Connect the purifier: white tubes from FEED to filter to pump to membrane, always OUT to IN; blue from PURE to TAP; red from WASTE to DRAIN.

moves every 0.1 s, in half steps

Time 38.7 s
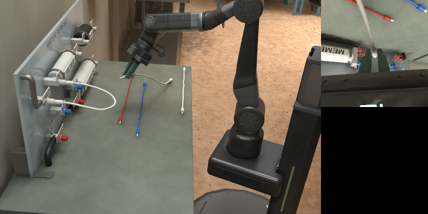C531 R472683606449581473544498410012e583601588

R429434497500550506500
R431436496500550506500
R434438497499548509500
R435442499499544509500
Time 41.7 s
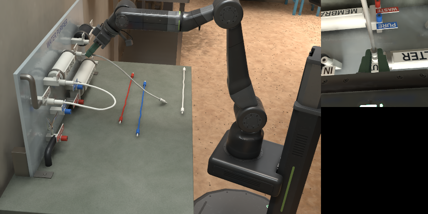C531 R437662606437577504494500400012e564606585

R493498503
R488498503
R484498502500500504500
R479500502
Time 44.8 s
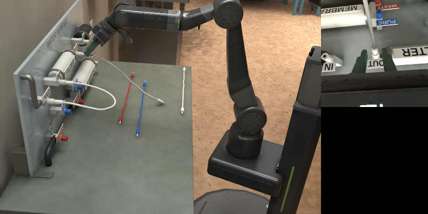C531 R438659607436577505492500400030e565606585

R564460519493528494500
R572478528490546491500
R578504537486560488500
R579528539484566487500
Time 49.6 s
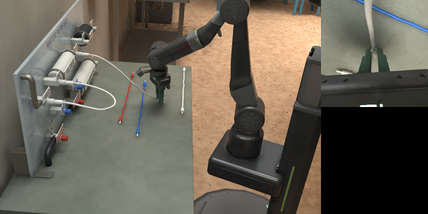C531 R511721623505600503459500591012e572604590

hold
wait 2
R501486502
R499472503502496499500
R489460509504476498500
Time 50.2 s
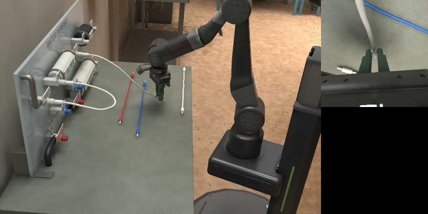C531 R510717624506600504456499590012e573603590

R474454515508456499500
R464454522511442500500
R456454525513432501500
R452456526513428501500
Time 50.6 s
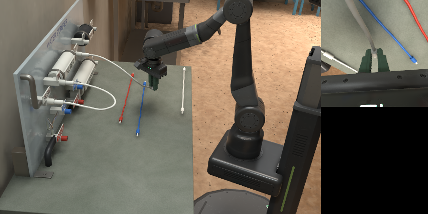C531 R502707629502599514421493560012e574603589

R450456525514430503500
R449456523515430505500
R446454522516430506500
R446452521516430506500
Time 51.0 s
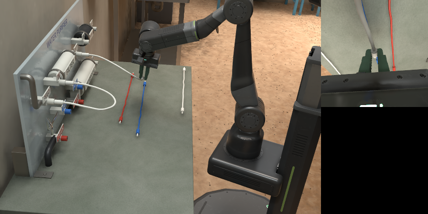C531 R490698634488597523402486511012e574603589

R445450519516432508500
R444450517516432508500
R443450515518432508500
R444448511519432509500
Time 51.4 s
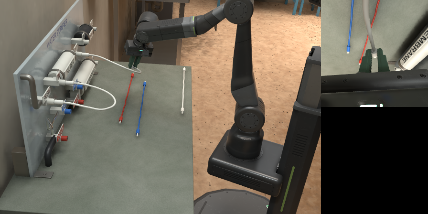C531 R477687637471592525411482459012e575603589

R447448507519434509500
R448448506521434509500
R450448504521436509500
R453448502520436511500
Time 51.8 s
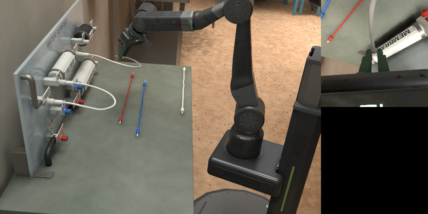C531 R466676639454586519442487420011e575603590

R454450500521436513500
R454450498521440513500
R453454496519444514500
R451462497516454513500
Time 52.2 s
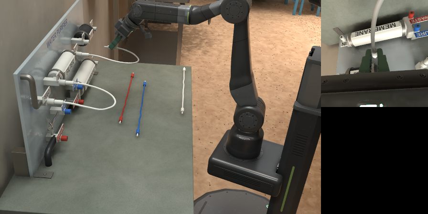C531 R455666638439579508483496402011e573603592

R452472500511466511500
R461486499505482507500
R474494500
R488498498
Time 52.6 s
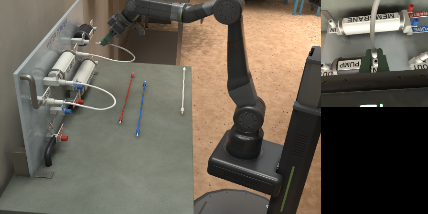C531 R447663638436577503494499400011e567605594

R497498499
hold
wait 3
R504498500
hold
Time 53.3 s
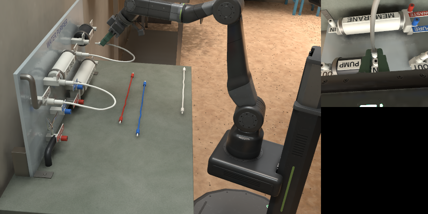C531 R447663638436576503494499400011e567605594

hold
hold
R491494499501498497500
R478492500
R474494500
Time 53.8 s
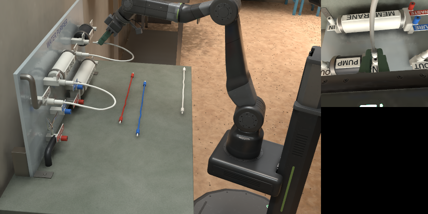C531 R444662639437577503495500400011e565606595

R478496500
R485498500
R489500500
R492498501
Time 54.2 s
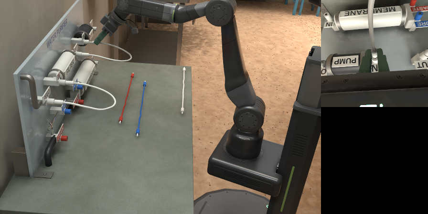C531 R441662639437577503495500400011e561608595

R492496501
hold
hold
hold
R494498500
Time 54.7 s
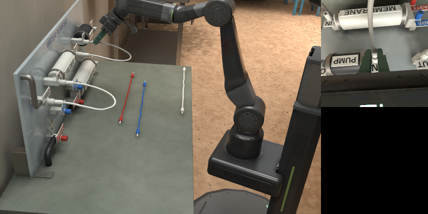C531 R440662639437578503495500400011e560608596

R487498501
R483498501500500504500
R485498500
R483500501500500506500
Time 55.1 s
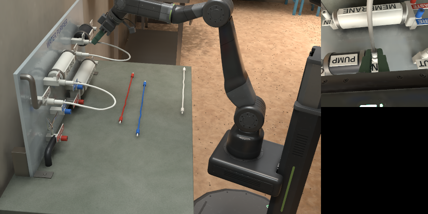C531 R438662639437578503495499400011e558609596

R477500501501500508500
R475500502501500508500
R477500501501500508500
R475500502
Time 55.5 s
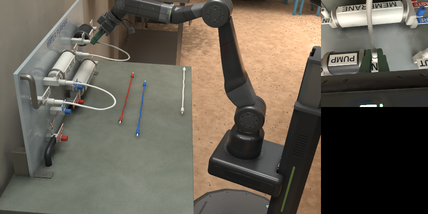C531 R437662639436577503495500400011e557610596

hold
hold
R483500501500500506500
R491498499499500503500
R497498499500500500500
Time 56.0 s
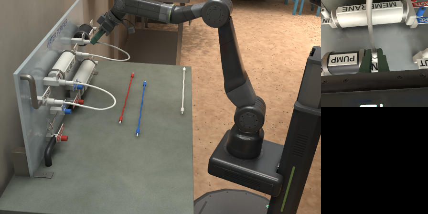C531 R437662639436577503495499400011e557610596

R502498499
R504498498
R506498500
hold
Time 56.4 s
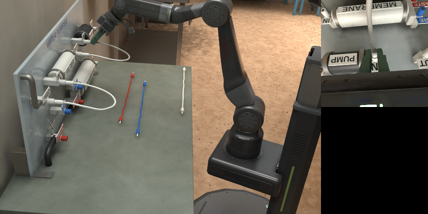C531 R437662639436577503495500400011e558609596

hold
R504498498499500498519
hold
R502498499
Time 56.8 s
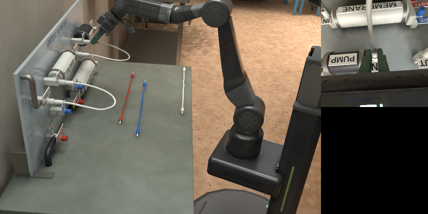C531 R437662639436577503495499400022e558609596

hold
hold
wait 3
R513486499
R524474501
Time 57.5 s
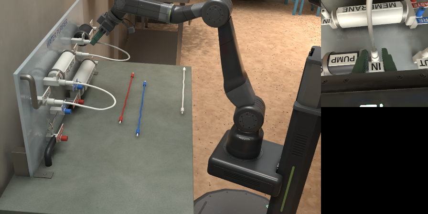C531 R438661639437577503495499400030e558609596

R546460516502508504500
R564460534502520506500
R583482559502534506500
R593516576502544506500
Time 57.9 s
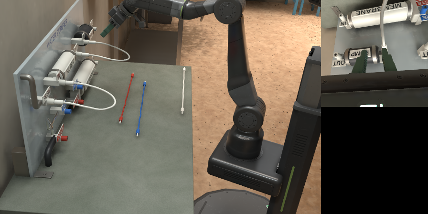C531 R451655646435575513481500402030e570605594

R597542581502548504500
R599554576501546502500
R599560571500546500500
R600564569497546499500
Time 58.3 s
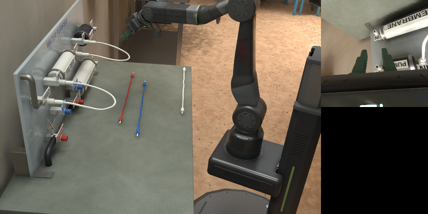C531 R472666663442574535449500414030e580602592

R601566566497544497500
R602566563497544497500
R602566563497544499500
R601566564499544498500
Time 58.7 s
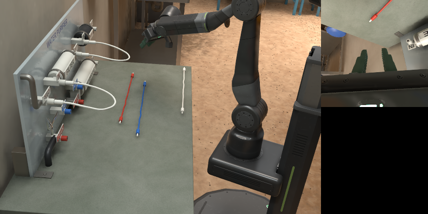C531 R494680677457576549424498436030e584601593

R602564563499544498500
R602562563499546498500
R602558563499546498500
R603556565499548498500
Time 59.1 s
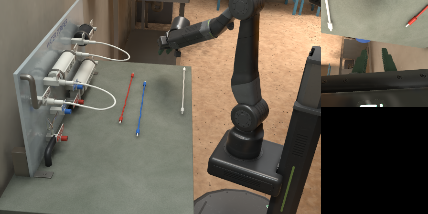C531 R516694691476577560407498464030e583602598

R602554563499548498500
R597550561501546497500
R584544551501538497500
R566538539501530497500
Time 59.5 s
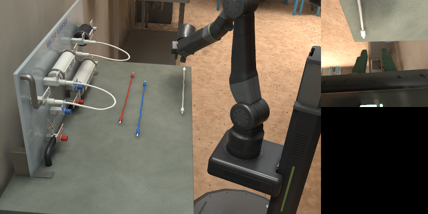C531 R537705704497577564400499496030e579604607

R540530522501518497500
R514524507500508500500
R502512499
hold
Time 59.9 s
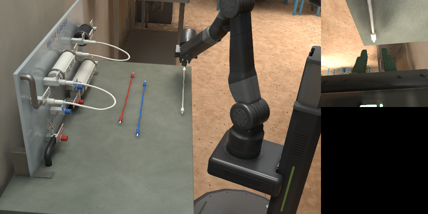C531 R542710707503577564400500505030e577606612

hold
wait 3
R497498499
hold
hold
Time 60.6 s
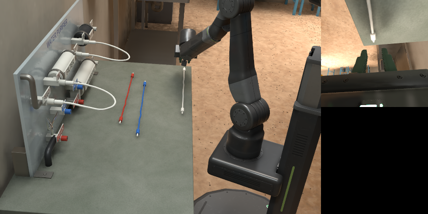C531 R541710707503577564400500505030e577606612

hold
R504516514502502499500
R504534526
R504548524502502499500
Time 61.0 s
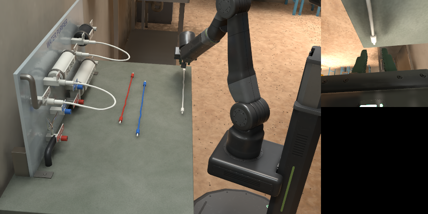C531 R542715711504576564400500506030e575608616

R503552512
R501544502
R499528498
R501514497
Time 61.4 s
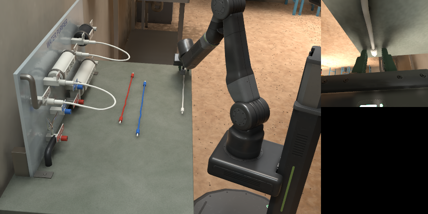C531 R542724712505576565400501507030e571611623

R502506499
hold
R500500500500500500470
hold
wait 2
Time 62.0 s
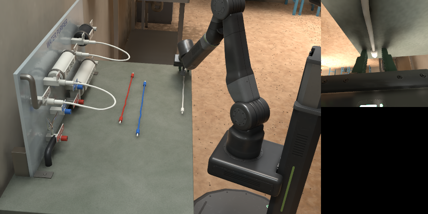C531 R542724712505576565400500507030e571612624

hold
hold
hold
hold
R503488497
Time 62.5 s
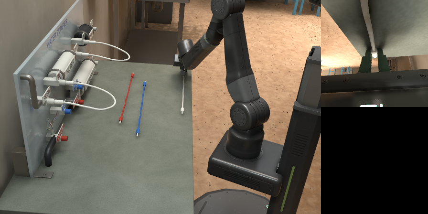C531 R542724712504576565400500506012e571612624

R498472496500498500500
R474454489500488500500
R445446477499474498500
R417448467498462496500
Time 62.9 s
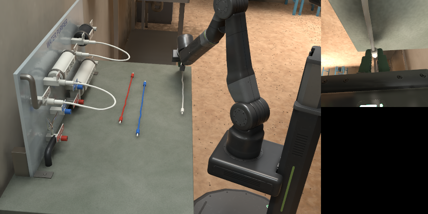C531 R536716710499576564400501497012e573609617

R398456464497456497500
R391468463493454499500
R391478461491454499500
R391488461491454499500
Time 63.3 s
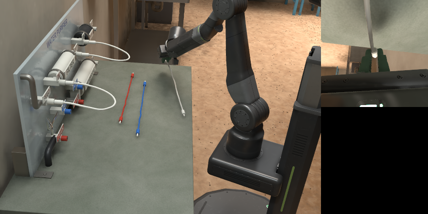C531 R513709702479579557407502464012e570608611

R391496461493454499500
R391500461493452499500
R393502462493450499500
R399500460496448500500
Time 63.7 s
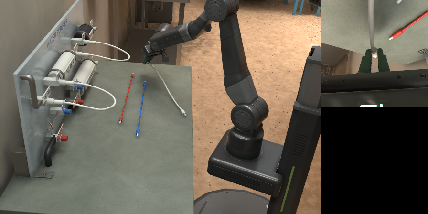C531 R489709694462582543425500434012e563610612

R404498458498446501500
R411494457502444504500
R415492457503442507500
R421488457504442509500
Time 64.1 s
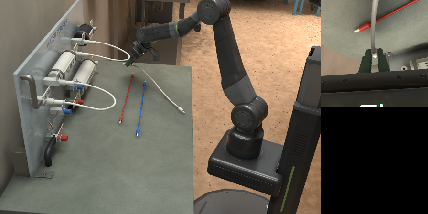C531 R469708685446581524458499409012e556614614

R429486460504444509500
R435488469504452509500
R441490477503466507500
R456494488502482506500
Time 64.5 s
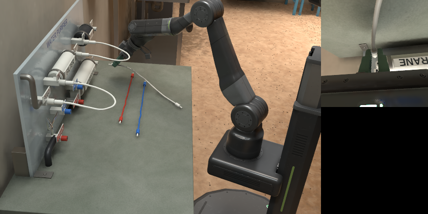C531 R453706678436577506492500400012e551618617

R471496497
R487498501
hold
R502498499
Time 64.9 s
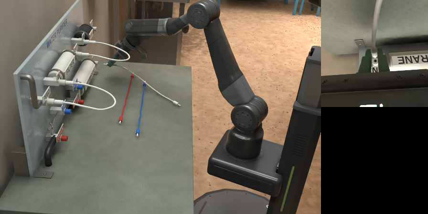C531 R449706678435576504494501400012e548619618

hold
R500498500
R490494502500498500500
R479492502
